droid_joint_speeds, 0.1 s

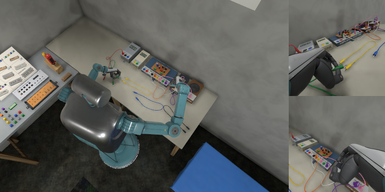R joints 40 57 -11 97 79 -75 25, 521 -347 264, -1 50 -87, 100 1 0, 10, tips 18 29 107, 18 65 108, 7 44 74. L joints 21 15 -3 95 51 -77 -6, 488 160 58, -16 -45 -88, -92 38 -3, 0, tips 18 -35 106, 19 -57 108, 7 -44 67. Torso joints 374. Base. Camera -206 -509 1527, 38 22 -90, 44 -90 -3

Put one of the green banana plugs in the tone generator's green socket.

[0.00, 0.00, 0.00, 0.00, 0.00, 0.00, 0.00, 0.90, 0.000, 0.000, 0.000, 0.000, 0.000, 0.000, 0.000, 0.000, 0.000, 0.14, 0.10, 0.03, 0.68, -0.26, -0.08, 0.34, 1.00, 0.000, 0.000, 0.000, 0.002, 0.016, 0.001, 0.000, 0.008, -0.019, 0.000, 0.000, 0.000, 0.00]
